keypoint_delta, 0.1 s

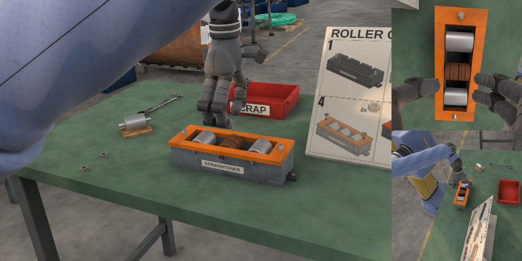R 43 339 775, 0 100 0, -48 0 -88, 50, tips 0 -37 160, 15 35 161, -15 36 162. Base. Camera 1306, -4 42 91, 100 8 0

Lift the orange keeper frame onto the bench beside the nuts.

R500500500503501505497501495t500494505i500506505m500506505 B500500500
